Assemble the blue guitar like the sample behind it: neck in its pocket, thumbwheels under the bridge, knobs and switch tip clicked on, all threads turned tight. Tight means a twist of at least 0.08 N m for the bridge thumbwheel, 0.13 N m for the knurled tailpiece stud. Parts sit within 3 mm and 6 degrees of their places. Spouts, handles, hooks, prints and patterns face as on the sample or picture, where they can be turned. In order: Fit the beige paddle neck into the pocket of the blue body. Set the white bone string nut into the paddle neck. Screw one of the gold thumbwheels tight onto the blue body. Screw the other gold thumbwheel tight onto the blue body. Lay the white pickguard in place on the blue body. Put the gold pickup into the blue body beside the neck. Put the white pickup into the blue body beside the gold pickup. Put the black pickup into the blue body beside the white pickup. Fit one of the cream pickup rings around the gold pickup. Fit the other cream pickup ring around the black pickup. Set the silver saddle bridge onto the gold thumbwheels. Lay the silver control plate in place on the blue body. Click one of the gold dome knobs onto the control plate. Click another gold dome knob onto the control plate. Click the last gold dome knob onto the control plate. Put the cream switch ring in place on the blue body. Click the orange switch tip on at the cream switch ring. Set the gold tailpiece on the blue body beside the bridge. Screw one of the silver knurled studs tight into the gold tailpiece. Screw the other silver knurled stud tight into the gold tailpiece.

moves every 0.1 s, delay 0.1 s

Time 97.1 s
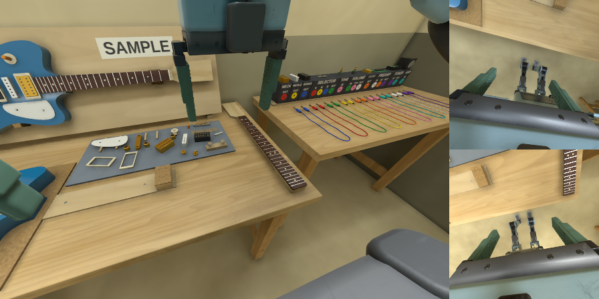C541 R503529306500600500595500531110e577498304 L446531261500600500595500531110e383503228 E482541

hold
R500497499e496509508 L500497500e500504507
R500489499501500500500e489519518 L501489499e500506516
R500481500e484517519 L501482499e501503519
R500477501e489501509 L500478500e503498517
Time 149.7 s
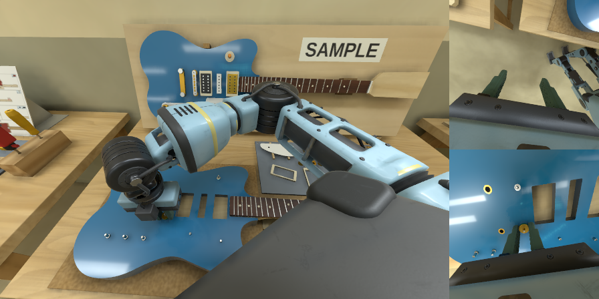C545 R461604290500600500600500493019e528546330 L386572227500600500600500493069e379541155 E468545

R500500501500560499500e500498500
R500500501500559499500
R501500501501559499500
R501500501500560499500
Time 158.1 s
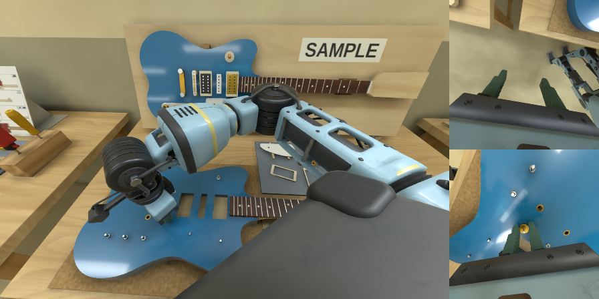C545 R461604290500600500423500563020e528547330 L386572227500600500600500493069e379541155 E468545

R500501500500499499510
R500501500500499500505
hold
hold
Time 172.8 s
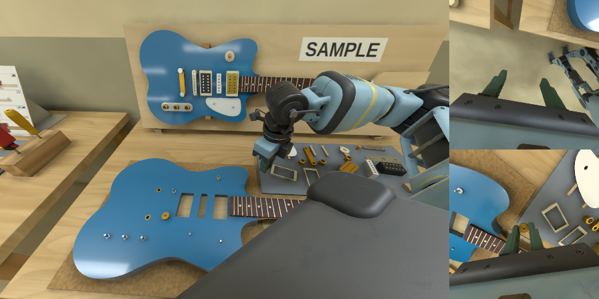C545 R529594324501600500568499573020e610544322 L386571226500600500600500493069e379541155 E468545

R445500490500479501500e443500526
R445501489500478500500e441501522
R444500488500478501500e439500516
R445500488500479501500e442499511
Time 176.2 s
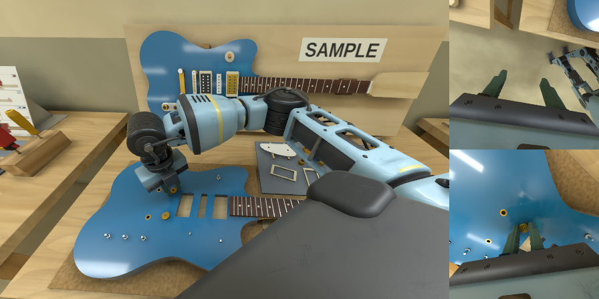C545 R462603309500600500580500559020e536550333 L386572227500600500600500493069e379541155 E468545

R500502501500559500500
R500502501500559499500
R500502501500559499500
R500502501501559499500
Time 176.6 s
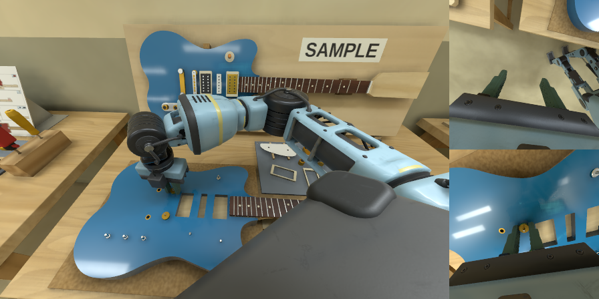C545 R462603309500600500597500476020e536550333 L386572227500600500600500493069e379541155 E468545

R500502502501559499500
R500502502500559500500
R501502502500559500500e500500500
R501502502500559499500
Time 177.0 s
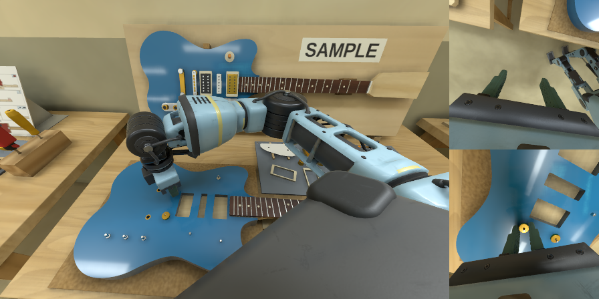C545 R462603309500600500544500410019e536552333 L386572227500600500600500493069e379541155 E468545

R501502501500559499500
R501502501500559499500
R501502501500559499500
R501502501500559499500
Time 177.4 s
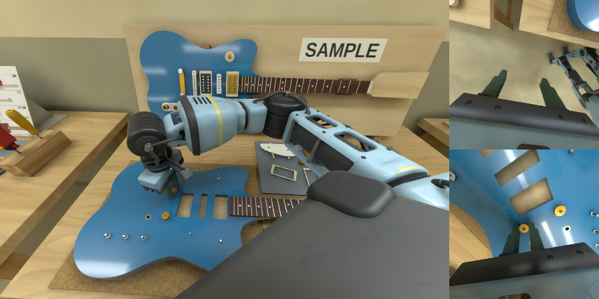C545 R462603309500600500459500409019e536552333 L386572227500600500600500493069e379541155 E468545

R501502501500559500500
R501502501500559500500e501501500
R501502501500559499500
R501502500500559499500
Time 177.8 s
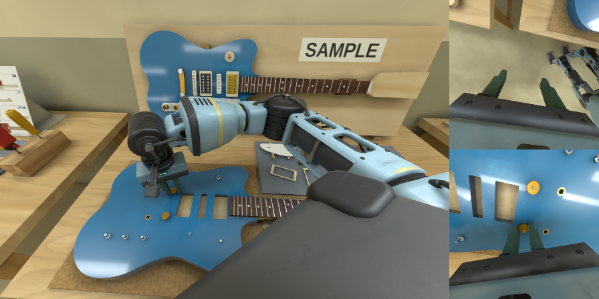C545 R462603309499600500404499473019e536554333 L386572227500600500600500493069e379541155 E468545

R501502500500559499500
R501502500500559499500
R501502500500555499500
R501502500500534499500
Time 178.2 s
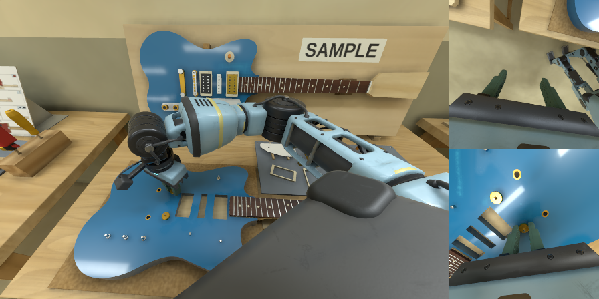C545 R462603309500600500418500557019e536555333 L386572227500600500600500493069e379541155 E468545

R500502500500513499500
hold
hold
R500502500500500500510
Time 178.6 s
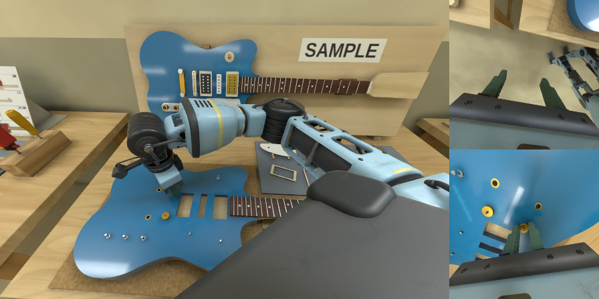C545 R462603309500600500439500579019e536556333 L386572227500600500600500493069e379541155 E468545

R500502500500500500505
hold
hold
R501499500500496500500
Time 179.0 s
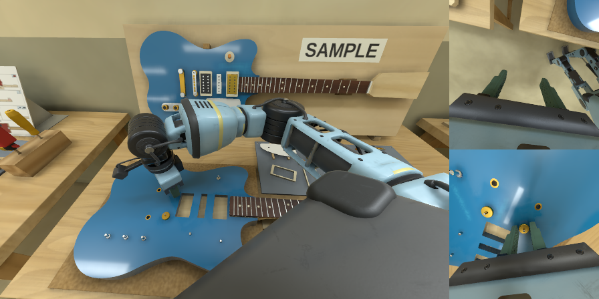C545 R462604309500600500439500579024e536556333 L386572227500600500600500493069e379541155 E468545

R500499500500475500500
R500500500500453500500
R500500500500443500500
R500500501500441500500e500493501
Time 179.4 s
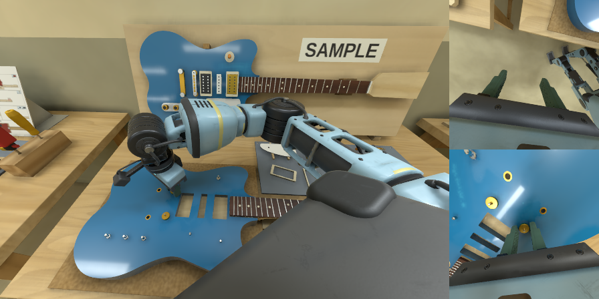C545 R462604309500600500415500552024e536556333 L386572227500600500600500493069e379541155 E468545

R500500501499441500500
R500500500499441500500
R500499500500440500500
R500499500500441501500
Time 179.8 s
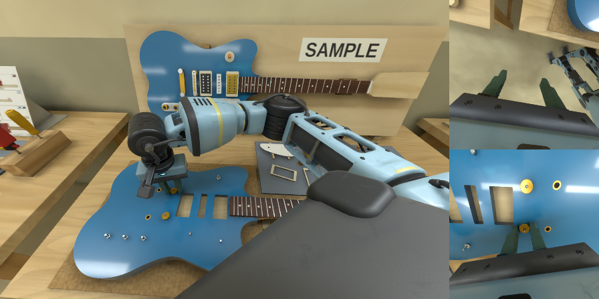C545 R462604309500600500406500467024e536553333 L386572227500600500600500493069e379541155 E468545

R500500500500441501500
R500501500500441500500
R500500500500441500500
R500500500500441500500
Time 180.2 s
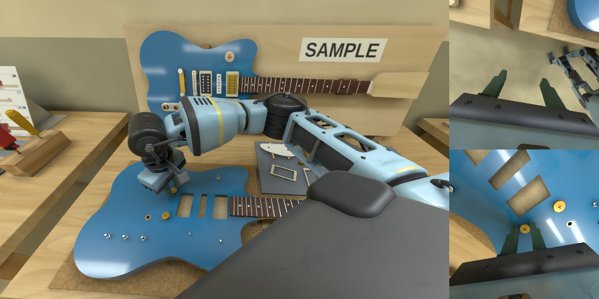C545 R462604309500600500466500406024e536553333 L386572227500600500600500493069e379541155 E468545

R500500500500440500500
R500500500499440500500
R500500500499441500500e501494501
R500500500500442501500
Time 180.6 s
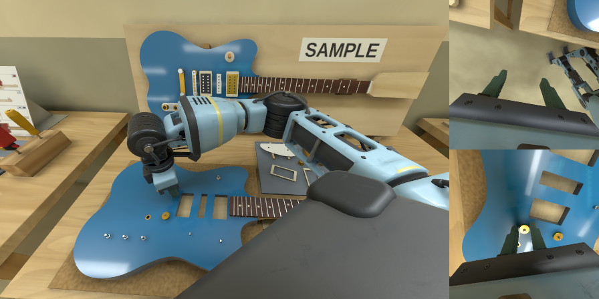C545 R462603309500600500553500415024e536552333 L386572227500600500600500493069e379541155 E468545

R500500500500441501500
R500500500500440500500
R500500500500441500500
R500500500500441500500
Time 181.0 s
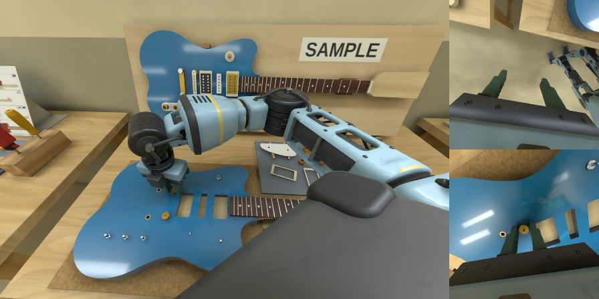C545 R462603309500600500599500487024e536550333 L386572227500600500600500493069e379541155 E468545

R500500500500441500500
R500500500500441500500
R500500500500441500500
R500500500500440500500
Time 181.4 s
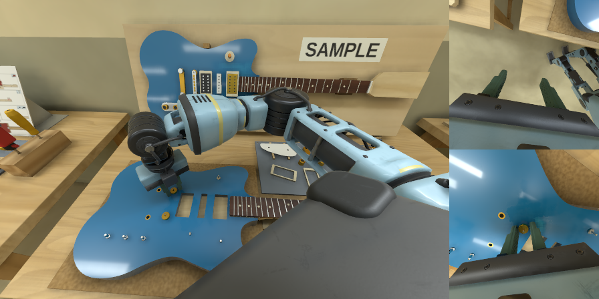C545 R462603309500600500573500568024e536550333 L386572227500600500600500493069e379541155 E468545

R500500500500440500500
R500500500500445500476e499496500
R499500500500466500500
R500500501500488500500
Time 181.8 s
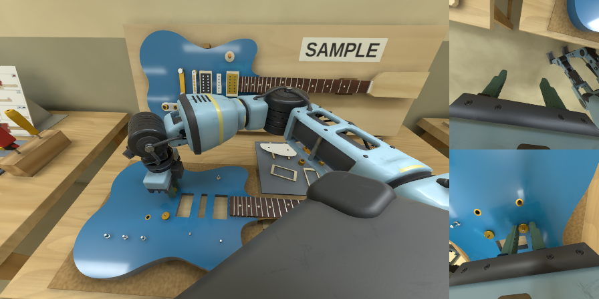C545 R462603309500600500494500600020e536549333 L386572226500600500600500493069e379541155 E468545

hold
R500500501500504500500
R500500501500525500500
R500500501500548500500
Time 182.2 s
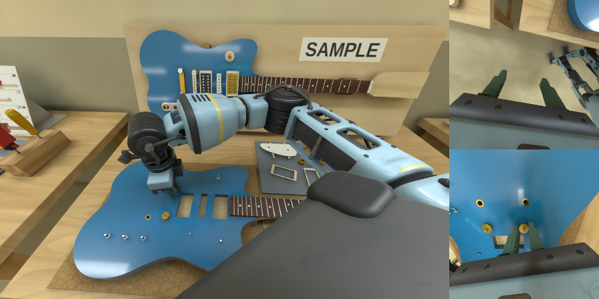C545 R462603309500600500485500599019e536549333 L386572226500600500600500493069e379541155 E468545

R500500501500558500500
R500500501500560499500
R500500501500561499500e500499500
R500500501501561500500
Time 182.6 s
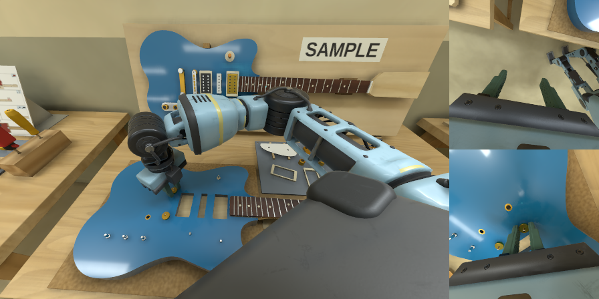C545 R462603309500600500559500581019e536550333 L386572226500600500600500493069e379541155 E468545

R500500502501560500500
R500500502500560499500
R500500502500560499500
R500500502501560499500
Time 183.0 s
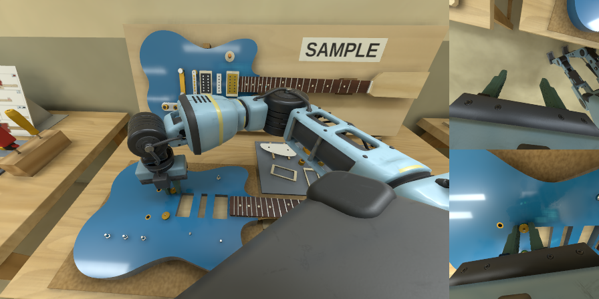C545 R462603309500600499600500505019e536550333 L386572227500600500600500493069e379541155 E468545

R501500502501561499500
R501500502501561499500e500499500
R501500502500561499500
R501500501500560499500
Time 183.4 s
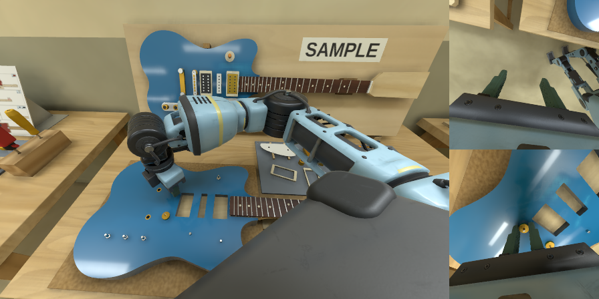C545 R462603309500600500566500425019e536551333 L386572227500600500600500493069e379541155 E468545

R501500501500560499500
R501500501500560499500
R501500501500560499500
R501500501500560499500e500500500
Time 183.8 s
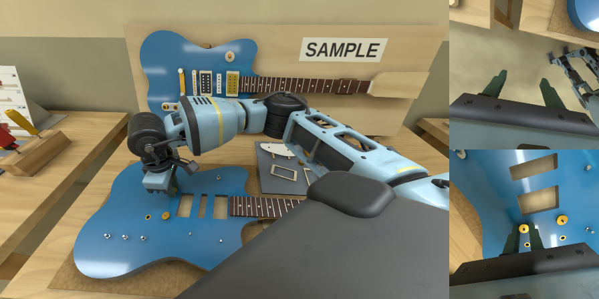C545 R462603309499600500484500401019e536552333 L386572227500600500600500493069e379541155 E468545

R501500501500560499500
R501500500500560499500
R501500500500560499500
R501500500500559499500
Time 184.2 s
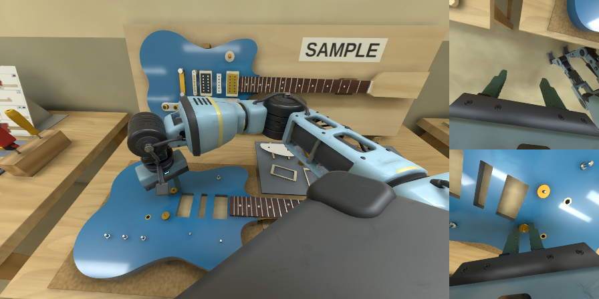C545 R462603309500600500412500452019e536553333 L386572227500600500600500493069e379541155 E468545

R501500500500559499500
R501500500500559499500
R500500500500560499500e498501499
R500500500500556499500
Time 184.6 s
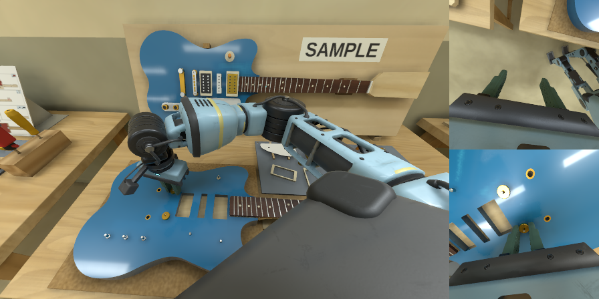C545 R462603309500600500407500537019e536555333 L386572227500600500600500493069e379541155 E468545

R500500500500535500500
hold
hold
hold
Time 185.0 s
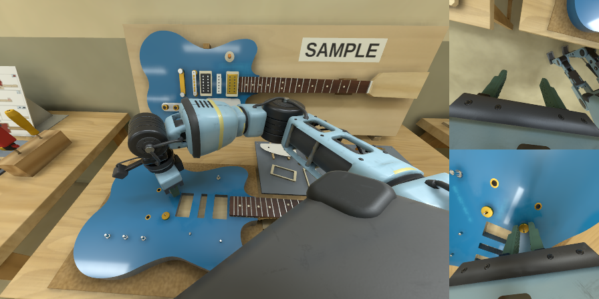C545 R462604309500600500439500580019e536556333 L386572227500600500600500493069e379541155 E468545

R500500500500500500510
R500500500500500500506
hold
hold
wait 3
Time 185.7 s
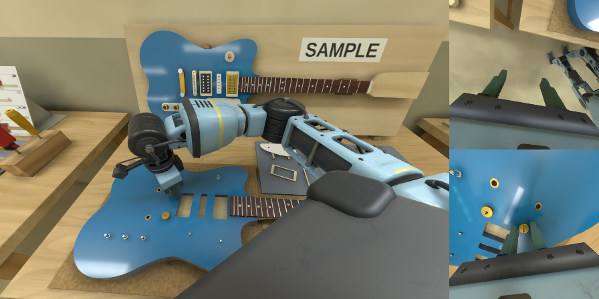C545 R462604309500600500439500579025e536556333 L386572227500600500600500493069e379541155 E468545

hold
R500500500500487500500
R500500500500463500500
R500500500500446500500
R500500500500442500500
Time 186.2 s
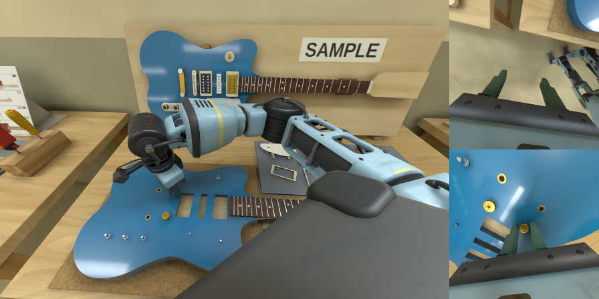C545 R462604309500600500421500561025e536555333 L386572227500600500600500493069e379541155 E468545

R500500500500441500500
R500499500500441500500
R500499500500441500500
R500500500499440500500e501494501
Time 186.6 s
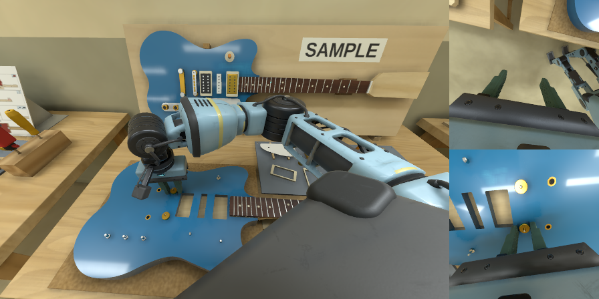C545 R462604309500600500402500478025e536554333 L386572227500600500600500493069e379541155 E468545

R500500500499441500500
R500500501500441500500
R500500500500441501500
R499500500500441501500
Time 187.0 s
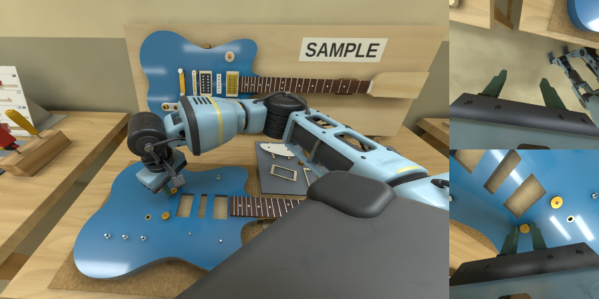C545 R462603309500600500456500410025e536552333 L386572227500600500600500493069e379541155 E468545

R500500500500441500500
R500500500500440500500
R500500500500441500500
R500500500499441500500
